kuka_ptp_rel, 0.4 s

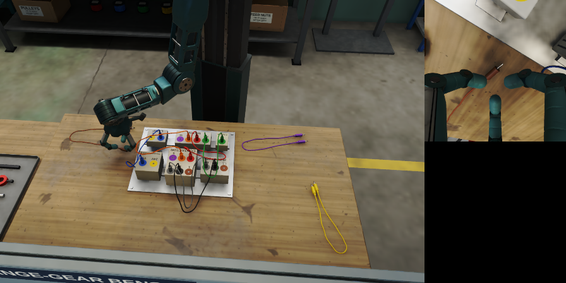R joints 31 6 88 -31 -112 -58, 324 -202 872, 10 -2 -99, 93 36 9, 29, tips 0 -23 137, 20 12 136, -20 12 136. Torso joints 825. Base. Camera 901 438 1866, -58 -27 -77, -42 91 0

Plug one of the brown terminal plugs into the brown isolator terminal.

PTP_REL {A1 -0.28, A2 3.75, A3 -9.88, A4 1.04, A5 0.09, A6 4.64}
GRIP(30.6)
SET_thumb({thumb_x 0.0, thumb_y 0.6, thumb_z -1.1})
